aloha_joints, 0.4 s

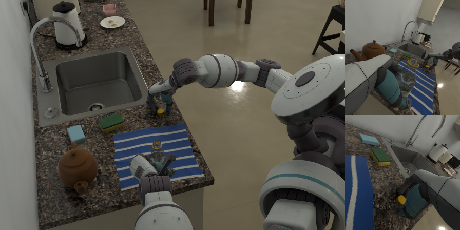R joints 102 47 -56 115 -131 94 -121, 763 -185 21, -1 0 -100, 100 -8 -1, 42, tips 21 27 153, 34 89 155, 9 89 154. L joints 14 101 22 138 90 -26 70, 569 174 108, -4 -74 -67, -100 6 0, 81, tips 22 -7 154, 30 -109 155, 6 -109 154. Torso joints 310. Camera 76 917 1085, 38 -66 -65, -88 -47 -4
[0.239, 1.759, 0.391, 2.407, 1.572, -0.455, 1.220, 0.68, 0.022, -0.007, 0.154, 0.030, -0.109, 0.155, 0.006, -0.109, 0.154, 1.772, 0.827, -0.974, 2.007, -2.280, 1.635, -2.118, 0.35, 0.021, 0.027, 0.153, 0.034, 0.089, 0.155, 0.009, 0.089, 0.154, 0.310]

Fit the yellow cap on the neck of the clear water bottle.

[0.237, 1.761, 0.392, 2.406, 1.573, -0.453, 1.220, 0.57, 0.021, -0.014, 0.154, 0.030, -0.100, 0.155, 0.006, -0.100, 0.154, 1.769, 0.830, -0.975, 2.006, -2.279, 1.626, -2.127, 0.20, 0.021, 0.037, 0.154, 0.034, 0.078, 0.155, 0.009, 0.080, 0.155, 0.310]
